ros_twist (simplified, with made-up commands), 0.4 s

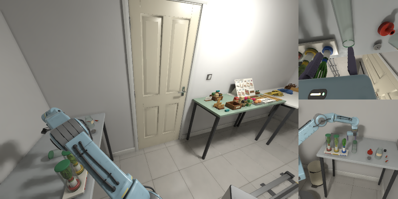R 740 -10 1007, 9 -5 -99, 86 -50 10, 68. Base. Camera -11 107 1541, 49 -76 -43, -84 -54 0

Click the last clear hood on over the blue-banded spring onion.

twist: {linear: {x: 0.057, y: -0.024, z: -0.103}, angular: {x: -0.19, y: -0.04, z: -0.19}}
gripper: {position: 0.068}
cmd_vel: {linear: {x: 0.000, y: 0.000}, angular: {z: 0.000}}
